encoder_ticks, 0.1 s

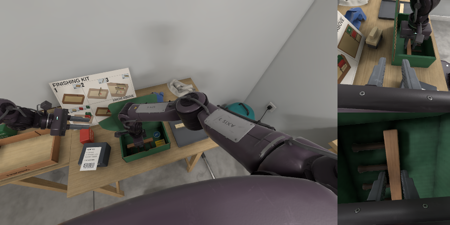R joints 66 -11 -112 44 -62 -4 54, 475 64 821, 0 0 -100, 100 7 0, 26. L joints 65 58 -79 65 -63 46 14, 538 273 1020, 6 -82 -57, -100 -7 0, 28. Torso joints 865. Camera 128 -14 1566, 56 -15 -81, -25 -97 0
2805,1925,777,2546,1347,1999,2659,26,2786,2704,1146,2793,1332,2576,2206,28,865

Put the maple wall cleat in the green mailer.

2887,1985,815,2697,1286,1993,2730,40,2785,2704,1147,2793,1333,2575,2206,28,866
